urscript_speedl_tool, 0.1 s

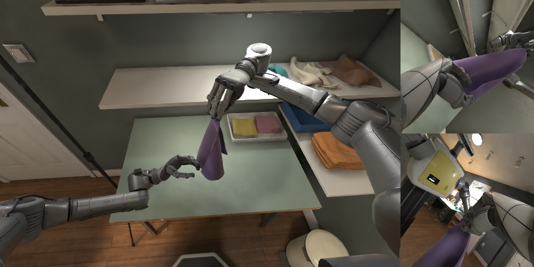R 51 346 362, -44 74 -50, -49 -67 -56, 0, tips 17 39 136, 25 54 136, 7 55 137, -11 51 131. L -26 598 324, 90 -21 -38, -39 0 -92, 27, tips 15 -29 134, 25 -73 136, 7 -73 135, -11 -74 131. Base. Camera 1622, 0 76 65, 100 0 0

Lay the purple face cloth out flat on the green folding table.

speedl(in_tool([0.000, 0.000, 0.000, 0.00, 0.00, 0.00]), a=5) # right
rq_move(255) # right
set_thumb([0.000, 0.000, 0.000]) # right
set_index([0.000, 0.000, 0.000]) # right
set_middle([0.000, 0.000, 0.000]) # right
set_ring([0.000, 0.000, 0.000]) # right
speedl(in_tool([0.003, -0.004, 0.030, 0.00, 0.00, 0.00]), a=5) # left
rq_move(187) # left
set_thumb([0.000, 0.000, 0.000]) # left
set_index([0.000, 0.000, 0.000]) # left
set_middle([0.000, 0.000, 0.000]) # left
set_ring([0.000, 0.000, 0.000]) # left
set_base([0.000, 0.000, 0.00])
